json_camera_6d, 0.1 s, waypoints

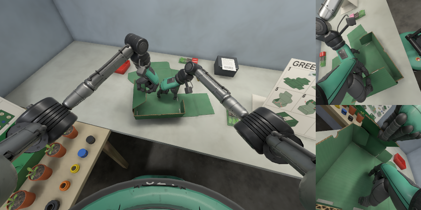R 48 -43 710, 0 56 83, -99 -9 6, 48, tips 16 2 124, 14 86 125, 6 44 73, -10 40 65, -21 39 58. L -64 -58 586, -45 58 68, -88 -15 -46, 0, tips 18 -38 105, 19 -52 109, 7 -45 63, -10 -43 55, -22 -42 51. Base. Head 1 51. Camera 569, 0 -58 -81
{"right": {"position": [0.048, -0.043, 0.710], "rotation": [-0.108, 0.824, -0.556, -0.994, -0.090, 0.058], "gripper": 0.048, "thumb": [0.016, 0.002, 0.124], "index": [0.014, 0.086, 0.125], "middle": [0.006, 0.044, 0.073], "ring": [-0.010, 0.040, 0.065], "little": [-0.021, 0.039, 0.058]}, "left": {"position": [-0.064, -0.058, 0.586], "rotation": [0.159, 0.803, -0.574, -0.876, -0.153, -0.457], "gripper": 0.000, "thumb": [0.018, -0.038, 0.105], "index": [0.019, -0.052, 0.109], "middle": [0.007, -0.045, 0.063], "ring": [-0.010, -0.043, 0.055], "little": [-0.022, -0.042, 0.051]}, "base": [0.000, 0.000, 0.000], "head": [0.024, 0.886]}

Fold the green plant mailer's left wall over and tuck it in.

{"right": {"position": [0.051, -0.034, 0.721], "rotation": [-0.116, 0.819, -0.562, -0.993, -0.100, 0.060], "gripper": 0.048, "thumb": [0.015, 0.004, 0.125], "index": [0.015, 0.090, 0.125], "middle": [0.006, 0.044, 0.073], "ring": [-0.010, 0.040, 0.065], "little": [-0.021, 0.039, 0.058]}, "left": {"position": [-0.084, -0.060, 0.586], "rotation": [0.157, 0.799, -0.581, -0.881, -0.153, -0.449], "gripper": 0.000, "thumb": [0.019, -0.041, 0.104], "index": [0.020, -0.048, 0.107], "middle": [0.007, -0.044, 0.064], "ring": [-0.011, -0.042, 0.056], "little": [-0.021, -0.042, 0.051]}, "base": [0.000, 0.000, 0.001], "head": [0.031, 0.879]}
